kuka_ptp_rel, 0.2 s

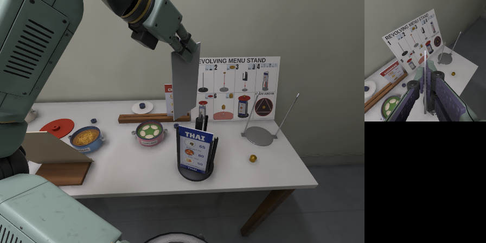R joints -63 98 35 113 67 86 -14, 636 -57 416, 50 -59 -64, -76 -64 0, 2. Torso joints 614. Base. Camera 239 -8 550, 74 -7 -67, -9 -100 0

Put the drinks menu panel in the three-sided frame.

PTP_REL {A1 0.63, A2 -1.64, A3 0.19, A4 1.29, A5 -1.44, A6 0.03, A7 1.72}
GRIP(0.0)
